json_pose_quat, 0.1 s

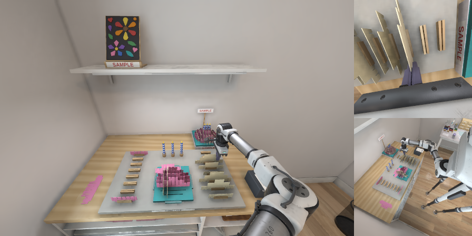R 784 -282 64, 0 0 -100, 100 0 0, 0. Base. Camera 261 -3 656, 87 -3 -49, -4 -100 0
{"arm": {"position": [0.784, -0.282, 0.064], "rotation": [0.000, 0.705, 0.709, 0.003], "gripper": 0.000}, "base": [0.000, 0.000, 0.000]}

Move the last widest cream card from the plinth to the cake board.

{"arm": {"position": [0.784, -0.282, 0.063], "gripper": 0.012}}
